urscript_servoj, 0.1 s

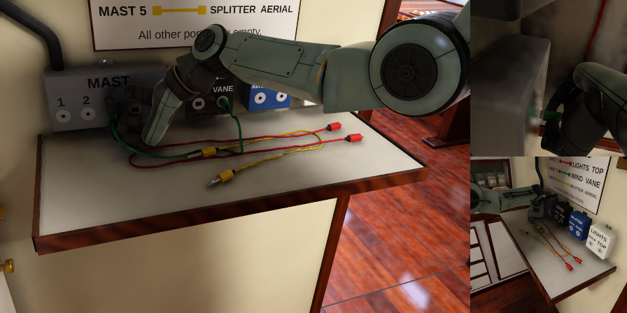R joints -6 39 44 38 -53 129, 852 204 58, 71 69 -12, -15 -2 -99, 0, tips 17 42 126, 25 69 130, 8 54 75, -14 52 68. Torso joints 760. Camera 160 463 415, 65 -55 -52, -62 -79 6
servoj([-0.0979, 0.6828, 0.7751, 0.6643, -0.9275, 2.2563])
rq_move(254)
set_thumb([0.017, 0.042, 0.126])
set_index([0.025, 0.069, 0.130])
set_middle([0.008, 0.054, 0.075])
set_ring([-0.014, 0.052, 0.068])
set_torso([0.760])

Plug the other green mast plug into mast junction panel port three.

servoj([-0.0905, 0.7182, 0.7176, 0.6791, -0.9094, 2.2258])
rq_move(255)
set_thumb([0.025, 0.061, 0.117])
set_index([0.029, 0.048, 0.118])
set_middle([0.008, 0.054, 0.076])
